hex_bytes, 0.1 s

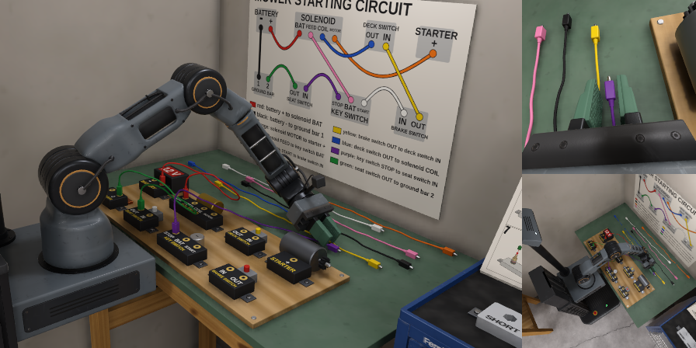R 186 566 1126, 58 49 -65, -74 -1 -67, 22. Base. Camera 1448, 2 35 94, 100 -4 0

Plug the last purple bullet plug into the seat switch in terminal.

7DD80481B800800800C45800800800
